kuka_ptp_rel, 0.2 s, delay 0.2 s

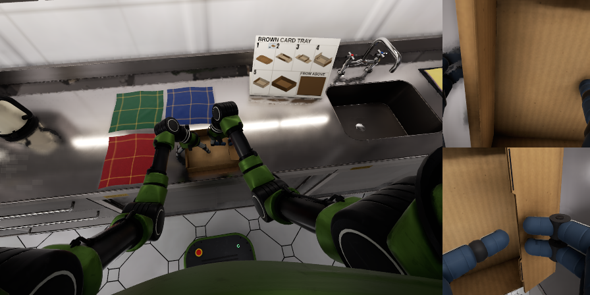R joints -15 17 82 18 -94 108, 554 -108 64, -1 -37 -93, -1 -93 37, 13, tips 0 -15 130, 12 15 131, -12 15 131. L joints -11 16 74 40 -83 97, 556 60 15, 1 0 -100, -1 -100 0, 126, tips 0 75 145, 12 -74 147, -12 -74 146. Torso joints 785. Base. Camera 96 -9 873, 48 -7 -88, -15 -99 0

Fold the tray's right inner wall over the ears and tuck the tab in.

R: PTP_REL {A1 1.77, A2 -0.52, A3 -0.10, A4 3.89, A5 0.56, A6 -1.75}
R: GRIP(11.4)
L: GRIP(116.8)
